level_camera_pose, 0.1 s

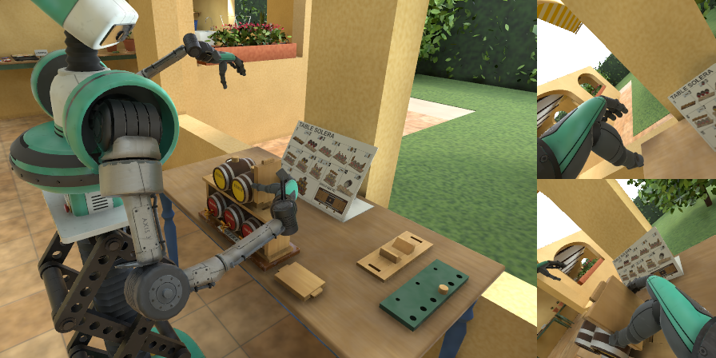R 10 460 913, -62 14 78, 78 0 62, 85, tips 15 -2 125, 23 98 126, 6 98 126, -10 43 56, -22 42 51. L -130 252 1391, 24 90 36, -68 43 -60, 81, tips 15 1 125, 21 -95 126, 4 -95 126, -13 -95 122, -27 -95 107. Base. Camera 712, 1 44 90, 100 -2 0
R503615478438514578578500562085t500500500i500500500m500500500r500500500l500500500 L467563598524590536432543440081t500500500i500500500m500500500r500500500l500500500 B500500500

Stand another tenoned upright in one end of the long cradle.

R502617478438514577578500562070t503533500i499483502m499485500l501499500
